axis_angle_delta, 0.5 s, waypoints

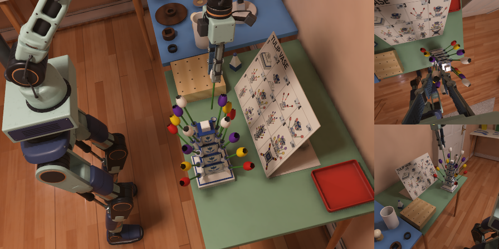R 554 -166 371, -17 -16 -97, 6 -99 15, 27. Base. Camera 437 -905 1212, 1 57 -82, 97 -20 -13

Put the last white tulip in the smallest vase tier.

position: 0.0 -1.8 -0.8; rotation: -1.00 -0.08 -0.01 0.4; gripper: 2.1
base: 0.0 0.0 0.0
